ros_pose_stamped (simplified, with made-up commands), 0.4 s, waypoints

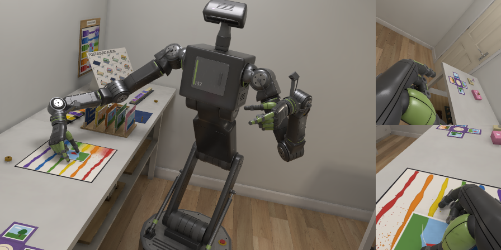R 540 -355 18, -20 53 -82, 93 36 0, 50, tips 16 2 125, 15 91 125, 6 44 74, -10 40 66, -22 39 60. L 420 300 367, 43 -86 -29, -88 -47 10, 72, tips 15 12 123, 15 -105 124, 6 -44 74, -10 -40 66, -22 -39 60. Base. Camera 1538 594 727, -85 -39 -36, -46 87 16
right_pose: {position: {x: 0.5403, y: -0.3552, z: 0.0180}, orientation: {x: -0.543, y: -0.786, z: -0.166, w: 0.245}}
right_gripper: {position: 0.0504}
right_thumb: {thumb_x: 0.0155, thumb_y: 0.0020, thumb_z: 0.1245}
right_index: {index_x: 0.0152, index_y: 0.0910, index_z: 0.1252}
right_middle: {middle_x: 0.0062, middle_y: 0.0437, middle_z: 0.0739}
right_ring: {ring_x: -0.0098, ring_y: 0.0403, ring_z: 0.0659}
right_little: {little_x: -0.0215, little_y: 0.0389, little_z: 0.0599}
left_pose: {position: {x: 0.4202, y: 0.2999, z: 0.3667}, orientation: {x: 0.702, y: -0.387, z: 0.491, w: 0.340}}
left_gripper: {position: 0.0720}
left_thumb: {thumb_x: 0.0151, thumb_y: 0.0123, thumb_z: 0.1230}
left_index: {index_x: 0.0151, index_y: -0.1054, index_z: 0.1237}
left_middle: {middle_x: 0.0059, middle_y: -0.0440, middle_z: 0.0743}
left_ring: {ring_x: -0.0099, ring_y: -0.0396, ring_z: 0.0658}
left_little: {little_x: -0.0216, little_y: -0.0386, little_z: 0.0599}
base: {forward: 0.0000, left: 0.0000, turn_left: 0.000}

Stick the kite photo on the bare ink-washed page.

right_pose: {position: {x: 0.5396, y: -0.3551, z: 0.0528}, orientation: {x: -0.544, y: -0.785, z: -0.161, w: 0.249}}
right_gripper: {position: 0.0480}
right_thumb: {thumb_x: 0.0137, thumb_y: 0.0034, thumb_z: 0.1239}
right_index: {index_x: 0.0152, index_y: 0.0919, index_z: 0.1258}
right_middle: {middle_x: 0.0062, middle_y: 0.0437, middle_z: 0.0733}
right_ring: {ring_x: -0.0098, ring_y: 0.0406, ring_z: 0.0657}
right_little: {little_x: -0.0213, little_y: 0.0389, little_z: 0.0600}
left_pose: {position: {x: 0.4214, y: 0.2990, z: 0.3665}, orientation: {x: 0.703, y: -0.388, z: 0.491, w: 0.339}}
left_gripper: {position: 0.0471}
left_thumb: {thumb_x: 0.0153, thumb_y: -0.0049, thumb_z: 0.1244}
left_index: {index_x: 0.0151, index_y: -0.0848, index_z: 0.1256}
left_middle: {middle_x: 0.0059, middle_y: -0.0440, middle_z: 0.0742}
left_ring: {ring_x: -0.0099, ring_y: -0.0397, ring_z: 0.0657}
left_little: {little_x: -0.0208, little_y: -0.0384, little_z: 0.0602}
